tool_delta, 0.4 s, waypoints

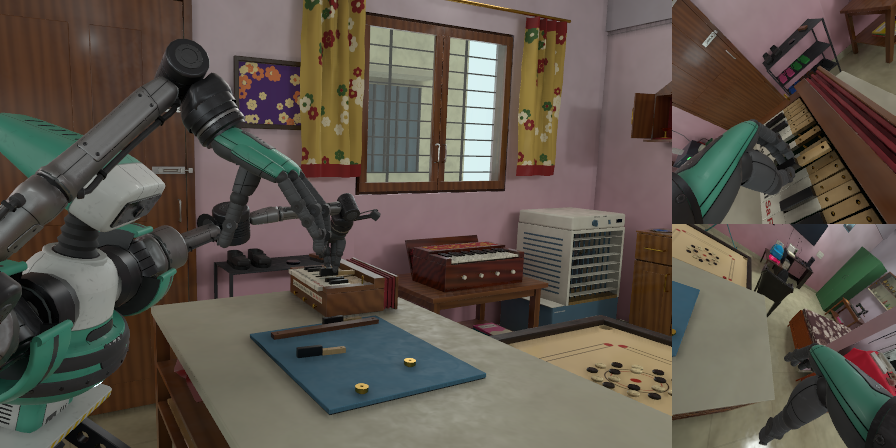R -76 108 645, 0 100 0, 100 0 -7, 96, tips 15 -12 123, 21 106 124, 4 106 125, -13 107 122, -28 104 102. L -2 346 1590, -3 100 1, 45 2 -89, 8, tips 15 -34 124, 24 -57 126, 6 -58 125, -10 -42 59, -22 -41 54. Base. Camera 466, 0 13 99, 100 -2 0

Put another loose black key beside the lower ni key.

R500500500 L501500505501500498492t501494498i499504499m500503499r500501501l500500500 B500500500
